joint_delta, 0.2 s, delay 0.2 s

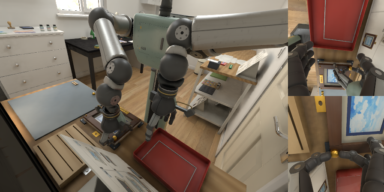R joints 102 -20 -123 58 -65 34 -12, 527 133 37, -10 -1 -99, -99 -5 10, 15, tips 0 -20 129, 23 77 145, 0 13 131, -23 78 145. L joints 126 53 -122 124 -76 15 -22, 443 273 143, 1 -1 -100, 100 1 1, 105, tips 0 62 145, 23 -60 147, 0 -61 146, -23 -60 147. Torso joints 690. Base. Camera 763 404 498, -69 -46 -56, -60 79 11

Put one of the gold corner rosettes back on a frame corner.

R506502503503497503499520t500492500i500517490m500510499r500517490 L500500500500500500500501t500500500i500500500m500500501r500500500 B500500500
